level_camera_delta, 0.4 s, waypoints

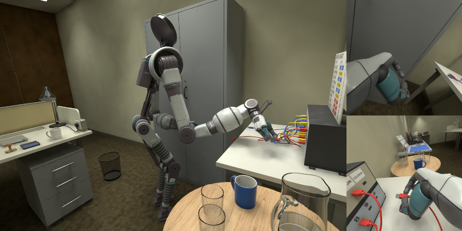R 521 390 850, 50 73 -47, -68 -1 -74, 1, tips 24 43 133, 27 72 135, 9 56 79. L 211 495 1373, 82 49 -28, -32 -1 -95, 5, tips 24 -40 133, 26 -77 135, 8 -54 93. Base. Camera 1251, -2 24 97, 100 7 0

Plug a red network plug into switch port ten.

R558520451500503500499t503519490i504481489m500500500 L500500500t500500500i499500501m500500500 B500500500
